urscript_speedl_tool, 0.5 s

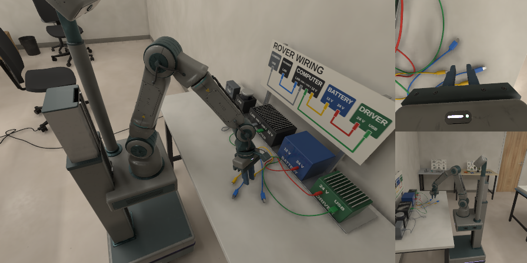R 234 670 468, 24 94 -26, -73 0 -69, 26. Base. Camera 1540, 3 67 74, 100 -4 0

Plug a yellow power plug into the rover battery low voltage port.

speedl(in_tool([-0.017, -0.065, 0.005, -0.48, -0.03, 1.29]), a=5)
rq_move(195)
set_base([0.000, 0.000, 0.000])
